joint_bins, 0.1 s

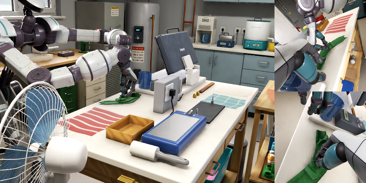R joints 96 14 -60 83 68 -87 -11, 762 111 922, -9 -25 -97, 32 91 -26, 0, tips 22 47 154, 31 63 155, 6 60 154. L joints 103 74 -74 118 89 -48 -5, 670 267 988, 10 -10 -99, -68 72 -14, 34, tips 21 -31 154, 30 -86 155, 6 -86 154. Torso joints 410. Base. Camera 1574 -1301 1417, -44 85 -28, 88 47 4

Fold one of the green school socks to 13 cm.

128 126 127 124 129 128 123 0 128 128 128 128 128 128 128 128 128 128 128 128 128 128 128 128 74 128 128 128 128 128 128 128 128 128 128 128 128 128
